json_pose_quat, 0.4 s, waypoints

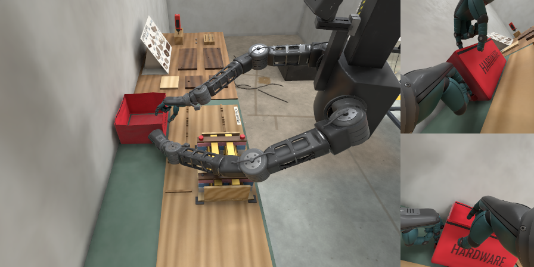R 770 89 918, 48 31 -82, 85 8 53, 36, tips 15 12 125, 15 82 126, 6 44 74, -10 40 66. L 792 163 819, 48 -37 -80, -64 48 -60, 0, tips 21 -44 81, 18 -48 125, 6 -44 75, -10 -40 66. Base. Camera 360 920 1698, 18 -69 -70, -97 -25 -1
{"right": {"position": [0.770, 0.089, 0.918], "rotation": [0.088, 0.613, 0.731, 0.287], "gripper": 0.036, "thumb": [0.015, 0.012, 0.125], "index": [0.015, 0.082, 0.126], "middle": [0.006, 0.044, 0.074], "ring": [-0.010, 0.040, 0.066]}, "left": {"position": [0.792, 0.163, 0.819], "rotation": [0.140, -0.422, 0.848, -0.286], "gripper": 0.000, "thumb": [0.021, -0.044, 0.081], "index": [0.018, -0.048, 0.125], "middle": [0.006, -0.044, 0.075], "ring": [-0.010, -0.040, 0.066]}, "base": [0.000, 0.000, 0.000]}

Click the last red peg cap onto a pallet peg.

{"right": {"position": [0.770, 0.090, 0.892], "rotation": [0.088, 0.613, 0.730, 0.288], "gripper": 0.035, "middle": [0.006, 0.043, 0.075], "ring": [-0.009, 0.040, 0.066]}, "left": {"position": [0.792, 0.163, 0.807], "rotation": [0.135, -0.421, 0.850, -0.287], "index": [0.017, -0.049, 0.125], "ring": [-0.010, -0.041, 0.067]}}
